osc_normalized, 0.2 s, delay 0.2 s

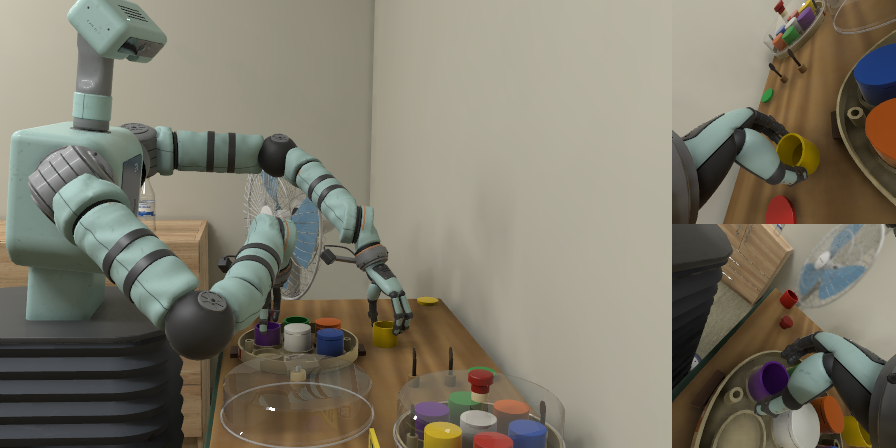R 345 -42 905, -6 1 -100, 16 99 0, 67, tips 13 -1 105, 18 78 106, 3 78 106. L 568 -33 892, 0 0 -100, -63 78 0, 44, tips 13 -10 104, 18 -67 105, 3 -66 105. Base. Camera 348 -1365 1330, 9 98 -18, 100 -9 2

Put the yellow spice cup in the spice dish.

[0.109, -0.114, 0.096, -0.011, -0.015, -0.145, -0.65, 0.000, 0.000, 0.000, 0.000, 0.000, 0.000, 0.000, 0.000, 0.000, 0.000, 0.000, 0.000, 0.000, 0.000, 0.000, 0.33, 0.007, -0.086, -0.013, -0.004, 0.049, -0.007, 0.000, 0.021, -0.005, 0.000, 0.000, 0.000]
